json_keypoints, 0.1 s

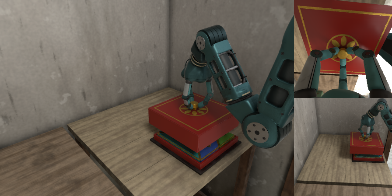R 370 90 150, 1 0 -100, -100 4 -1, 23, tips 0 -20 152, 17 10 151, -17 10 152. Base. Camera -234 417 489, 88 -23 -42, -27 -96 -3
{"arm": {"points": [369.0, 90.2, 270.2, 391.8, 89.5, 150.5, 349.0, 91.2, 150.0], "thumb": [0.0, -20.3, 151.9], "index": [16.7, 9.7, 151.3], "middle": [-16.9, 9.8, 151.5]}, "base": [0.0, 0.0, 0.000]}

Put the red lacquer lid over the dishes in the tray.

{"arm": {"points": [352.8, 89.5, 270.6, 367.4, 89.5, 150.7, 339.2, 90.1, 150.6], "thumb": [0.0, -1.3, 142.9], "index": [-1.3, 0.1, 141.4], "middle": [2.1, -0.7, 140.8]}}
